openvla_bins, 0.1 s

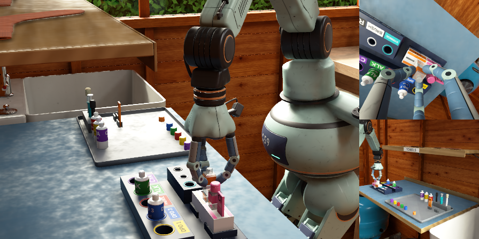R 58 111 970, 2 95 30, 32 28 -90, 18, tips 0 -16 145, 15 8 146, -16 9 146. Base. Camera 512, -1 -95 -32

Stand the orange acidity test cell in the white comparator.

129 133 130 128 128 128 7 128 128 128 128 128 128 128 128 128 128 128 128
